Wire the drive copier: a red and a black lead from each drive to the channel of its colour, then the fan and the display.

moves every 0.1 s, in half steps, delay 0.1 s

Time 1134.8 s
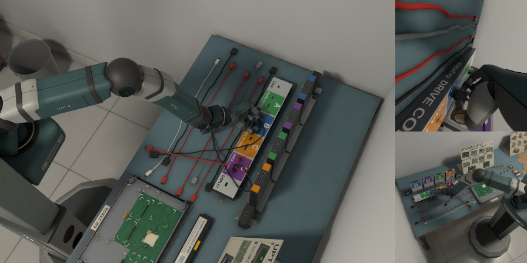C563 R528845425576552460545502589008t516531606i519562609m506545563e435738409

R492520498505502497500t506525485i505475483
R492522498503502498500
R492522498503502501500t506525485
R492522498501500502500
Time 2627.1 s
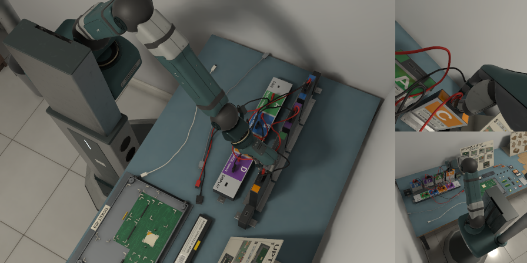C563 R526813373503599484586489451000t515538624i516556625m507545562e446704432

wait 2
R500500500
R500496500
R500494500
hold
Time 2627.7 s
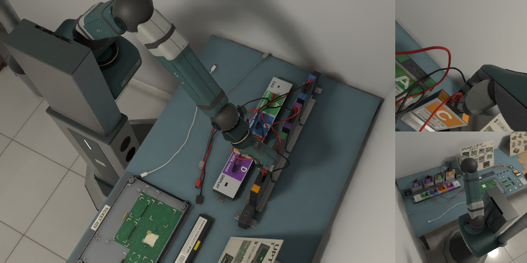C563 R526813373503599484586489451000t515538624i516556625m507545562e446704433

hold
R500502500
hold
hold
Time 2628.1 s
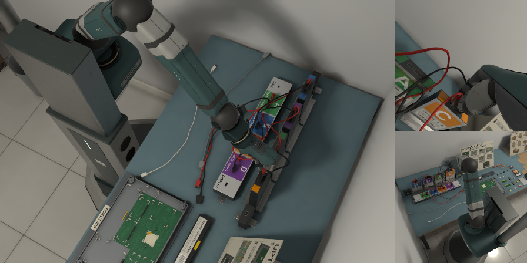C563 R526812373503599484586489451000t515538624i516556625m507545562e446704433

hold
R498502501
hold
R500504500
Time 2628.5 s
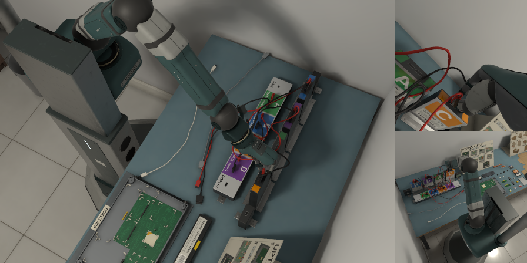C563 R526813373503599484586489451000t515538624i516556625m507545562e446704433

R500506500
hold
hold
hold
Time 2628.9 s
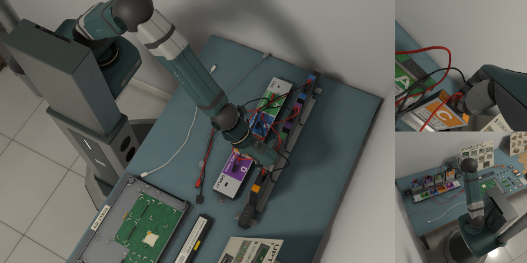C563 R526813373503599484586489451000t515538624i516556625m507545562e446704432

R500500500
R500496500
R500494500
hold
hold
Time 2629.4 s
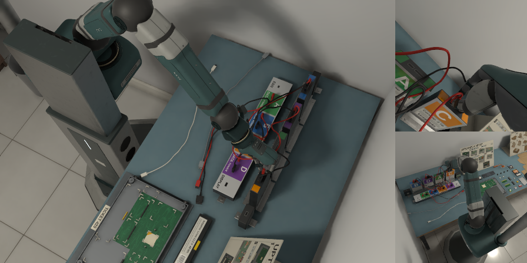C563 R526812373503599484586489451000t515538624i516556625m507545562e446704433

R500502500
hold
hold
hold
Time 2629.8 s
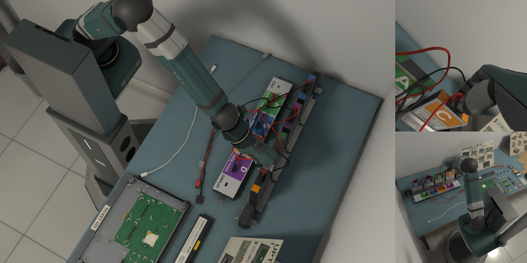C563 R526812373503599484586489451000t515538624i516556625m507545562e446704433

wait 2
R500502500
R500504500
R500506500
hold
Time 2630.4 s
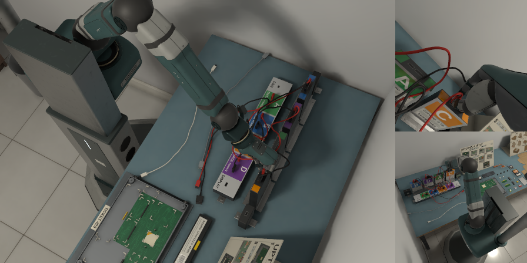C563 R526813373503599484586489451000t515538624i516556625m507545562e446704432

hold
R500500500
R500496500
R500494500
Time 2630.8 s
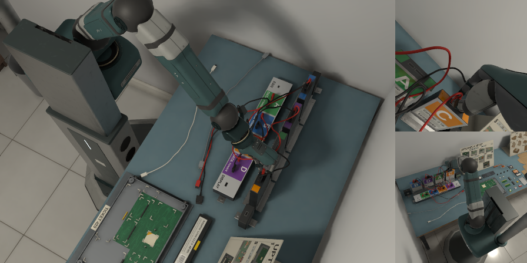C563 R526813373503599484586489451000t515538624i516556625m507545562e446704432

hold
hold
R500502500
hold
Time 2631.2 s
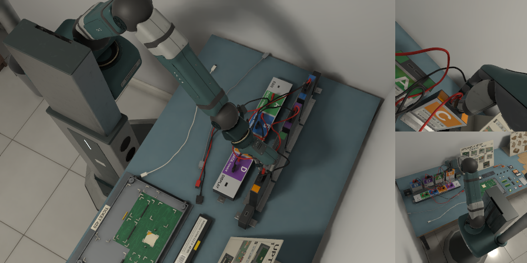C563 R526812373503599484586489451000t515538624i516556625m507545562e446704433

hold
hold
R498502501
hold
R500504500
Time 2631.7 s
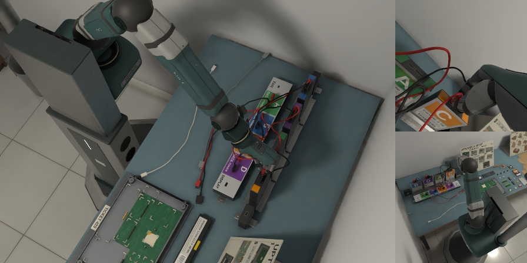C563 R526813373503599484586489451000t515538624i516556625m507545562e446704433

R500506500
hold
hold
R500504500496496501500t502513496i502486495
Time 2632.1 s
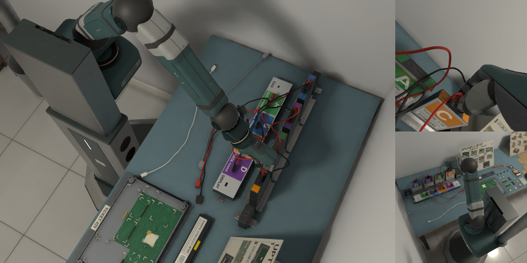C563 R526813373503599484586489451000t515538624i516556625m507545562e446704432

R500504500494494502500
R501504502497494503500
R500504503
R497504500502502499500
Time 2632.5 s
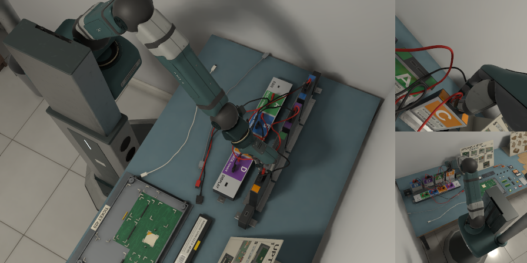C563 R526813373502598481588489454000t515538624i516555626m507545562e446704433

R497504497505508496500
R496504495507510497500
R498504494507510497500
R500504497503504500500
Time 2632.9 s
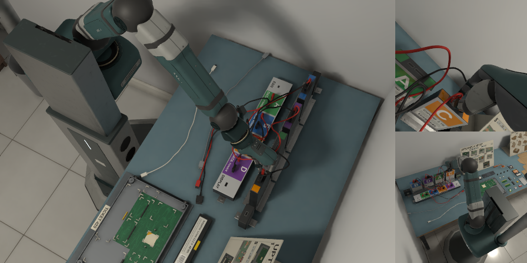C563 R525813373504599485585488449000t515538624i516555626m507545562e446704432

R501504502498496501500
R501506502497494503500
hold
R500504500498498501500
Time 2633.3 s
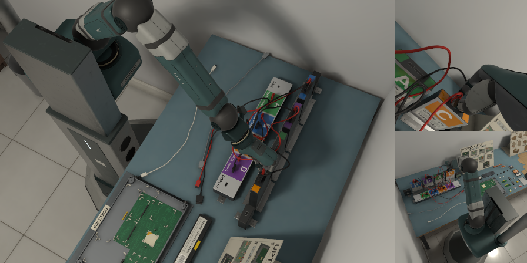C563 R526813373503599483586489451000t515538624i516555626m507545562e446704432

hold
hold
R499506498t502515495i503484494
Rt502516494i503483493
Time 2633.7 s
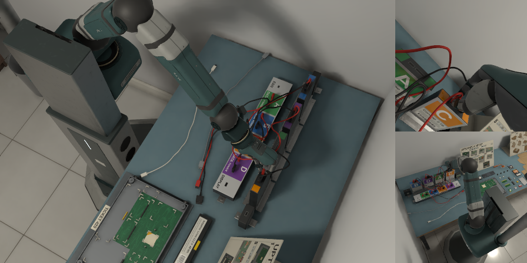C563 R526813373503598483587489451000t515538624i516555626m507545562e446704432

R499506498503502500500
R499508498504506499500t502517494
R497508497507510497500
R495508497509514495500
